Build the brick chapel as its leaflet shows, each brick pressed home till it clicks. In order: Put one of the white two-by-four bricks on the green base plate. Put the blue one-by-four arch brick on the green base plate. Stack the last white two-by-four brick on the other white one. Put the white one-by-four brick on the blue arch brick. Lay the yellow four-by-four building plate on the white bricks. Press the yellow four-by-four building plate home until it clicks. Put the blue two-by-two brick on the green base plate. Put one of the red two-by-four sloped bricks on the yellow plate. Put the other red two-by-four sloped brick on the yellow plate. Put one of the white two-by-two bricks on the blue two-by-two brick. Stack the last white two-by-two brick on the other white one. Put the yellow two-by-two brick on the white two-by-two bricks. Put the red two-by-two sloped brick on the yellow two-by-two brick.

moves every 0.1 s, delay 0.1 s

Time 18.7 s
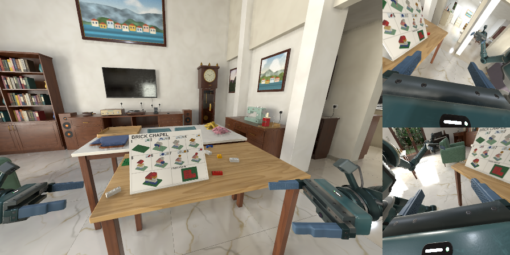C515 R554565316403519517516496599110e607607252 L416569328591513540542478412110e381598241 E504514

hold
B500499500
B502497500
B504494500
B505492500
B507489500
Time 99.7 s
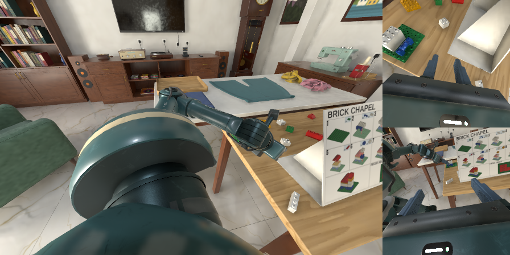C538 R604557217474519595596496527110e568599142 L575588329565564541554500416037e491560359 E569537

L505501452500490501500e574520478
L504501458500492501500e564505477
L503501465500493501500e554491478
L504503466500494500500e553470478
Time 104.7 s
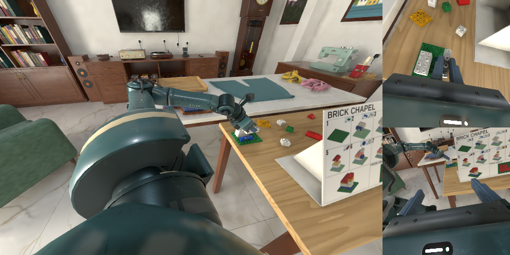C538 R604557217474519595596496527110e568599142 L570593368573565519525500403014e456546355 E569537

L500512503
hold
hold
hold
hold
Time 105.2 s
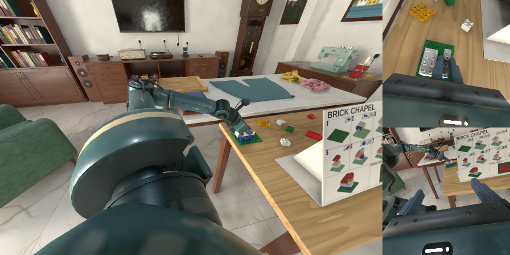C538 R604557217474519595596496527110e568599142 L570597370573565518523501403014e456546356 E569537

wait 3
L500503499
L500507499
L500507499
L500504500
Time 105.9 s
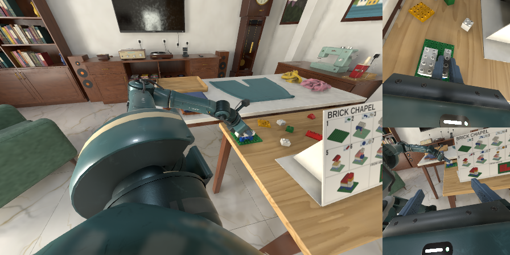C538 R604557217474519595596496527110e568599142 L570599369574565518523501403014e457546356 E569537

L499503500
L499504500
L500506500
L500507500500500501500
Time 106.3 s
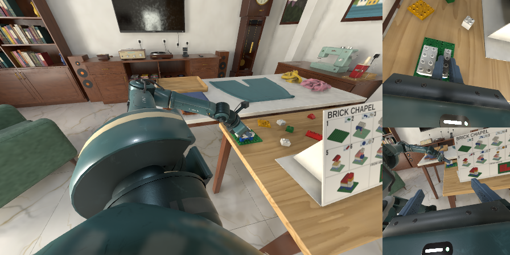C538 R604557217474519595596496527110e568599142 L570600369574565518523501403014e457546356 E569537

L500511500499500502500
L500514500499500503500
L499514500499500503500
L499515500
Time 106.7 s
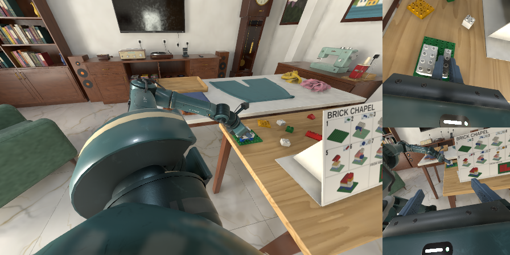C538 R604557217474519595596496527110e568599143 L571601370574565518523502403014e458546357 E569537

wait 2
L499511500
L499506500499500502500
L499501500499500501500
L499497500500500500500
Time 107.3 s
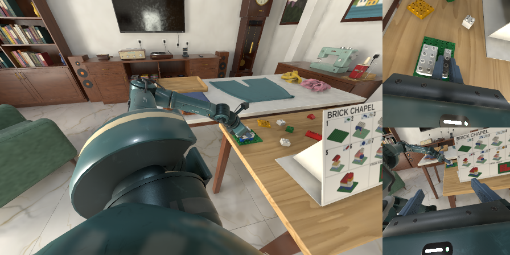C538 R604557217474519595596496527110e568599142 L570601369574565518523501403014e457546356 E569537

L500496500
hold
hold
L500499500
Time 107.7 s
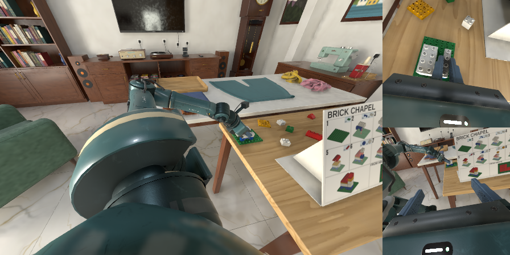C538 R604557217474519595596496527110e568599142 L570600369574565518523501403014e457546356 E569537

hold
L500501500
L500503500500500500510
L500503500500500500507
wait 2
